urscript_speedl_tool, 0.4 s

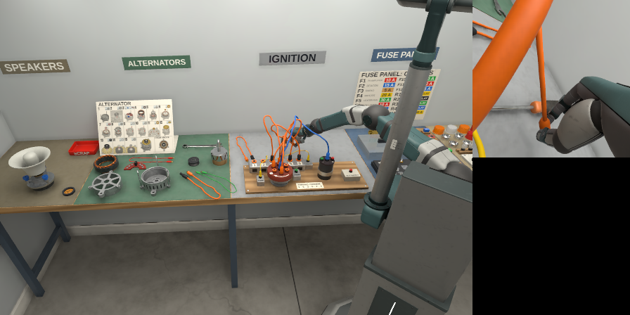R 299 971 1477, -2 98 21, -55 -18 81, 1, tips 15 36 124, 16 60 125, 7 44 64. Base. Camera 1895, -1 58 81, 100 2 0

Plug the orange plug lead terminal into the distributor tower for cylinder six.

speedl(in_tool([-0.114, -0.047, -0.174, 0.07, -0.08, 0.04]), a=5)
rq_move(255)
set_thumb([0.000, 0.000, 0.000])
set_index([0.000, 0.000, 0.000])
set_middle([0.000, 0.003, -0.001])
set_base([0.000, 0.000, 0.000])
